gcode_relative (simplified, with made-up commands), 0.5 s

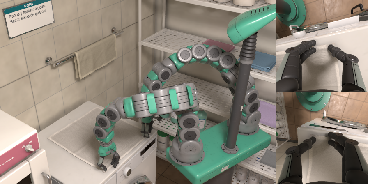R 291 295 873, -4 1 -100, -55 84 3, 32, tips 0 -25 146, 12 24 147, -12 24 147. L 186 602 870, -3 -4 -100, -9 100 -4, 31, tips 0 25 146, 12 -24 147, -12 -24 147. Camera -899 1138 2051, 71 -46 -53, -55 -84 0

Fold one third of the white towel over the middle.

T1 G91 G1 X0.0 Y0.6 Z-4.9 A0.0 B0.0 C0.0 S24.7
T1 M100 (thumb) 0.0 4.2 -0.4
T1 M100 (index) 0.0 -5.0 -0.5
T1 M100 (middle) 0.0 -4.5 -0.8
T2 G91 G1 X0.5 Y-0.4 Z-4.2 A0.0 B0.0 C0.0 S25.3
T2 M100 (thumb) 0.0 -4.0 0.4
T2 M100 (index) 0.0 4.9 -0.1
T2 M100 (middle) 0.0 3.6 -0.3
